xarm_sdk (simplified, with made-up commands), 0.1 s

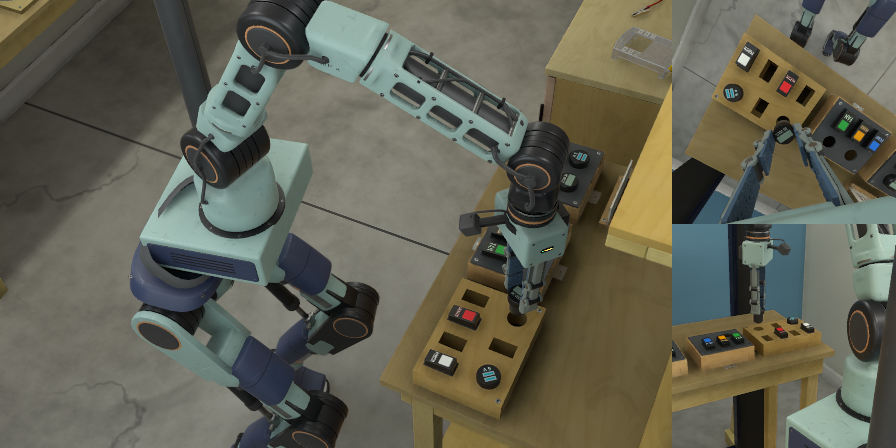R 517 -99 114, 0 0 -100, -58 81 0, 34. Camera 549 -845 1165, -25 59 -77, 96 28 -9
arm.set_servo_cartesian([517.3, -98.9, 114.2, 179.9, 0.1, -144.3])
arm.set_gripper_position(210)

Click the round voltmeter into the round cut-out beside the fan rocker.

arm.set_servo_cartesian([517.9, -85.1, 132.2, 180.0, 0.2, -152.9])
arm.set_gripper_position(0)
